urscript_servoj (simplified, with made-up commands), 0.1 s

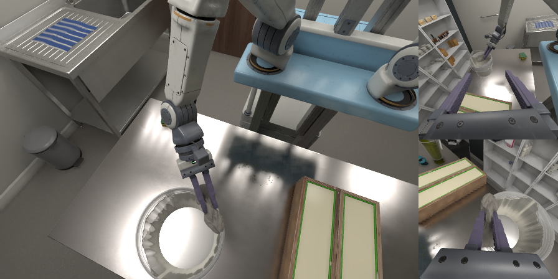R joints 21 39 120 94 43 28, 758 -192 1147, 54 52 -66, 70 -71 0, 16. L joints 41 -1 134 59 85 36, 564 158 1383, 34 -83 -43, -94 -33 -12, 80. Torso joints 936. Camera 852 -154 1649, -47 -19 -86, -38 93 0
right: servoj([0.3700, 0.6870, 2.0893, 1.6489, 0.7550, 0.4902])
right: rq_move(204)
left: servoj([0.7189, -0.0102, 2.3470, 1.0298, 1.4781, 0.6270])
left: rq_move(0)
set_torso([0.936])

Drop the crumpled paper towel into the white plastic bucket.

right: servoj([0.3691, 0.7802, 1.9455, 1.7760, 0.6997, 0.5469])
right: rq_move(228)
